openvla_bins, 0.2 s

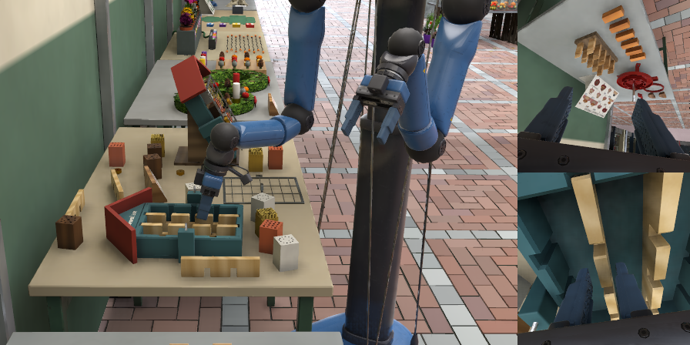R -151 107 1720, -28 89 35, 1 37 -93, 30. L 218 -83 1302, -45 85 -27, 79 24 -56, 72. Base. Camera 797, 2 -93 -36

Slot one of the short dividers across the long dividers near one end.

118 105 122 129 114 125 114 128 128 128 128 128 128 196 128 128 128
